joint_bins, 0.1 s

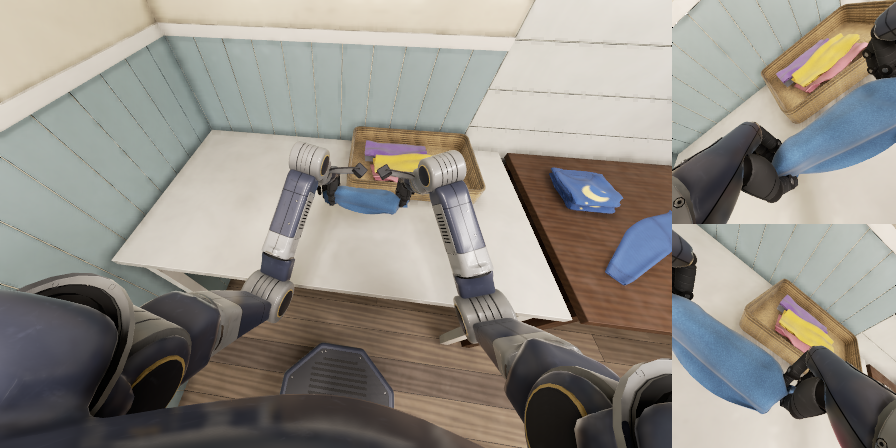R joints 15 40 -35 91 14 -91 23, 563 -116 150, -7 5 -100, 100 4 -7, 9, tips 8 43 122, 21 50 125, 4 84 125, -12 62 121, -28 88 110. L joints -12 35 -3 89 -2 -91 14, 562 81 147, -7 -7 -100, -100 3 7, 8, tips 15 -27 125, 24 -58 128, 5 -42 123, -12 -47 121, -27 -49 109. Torso joints 612. Base. Head 8 55. Camera 106 9 662, 57 8 -82, 14 -99 0

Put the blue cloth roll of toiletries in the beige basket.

128 128 128 128 128 128 128 0 128 128 128 128 128 128 128 128 128 128 128 128 128 128 128 128 128 128 128 128 128 128 0 128 128 128 128 128 128 128 128 128 128 128 128 128 128 128 128 130 125 128 128 128
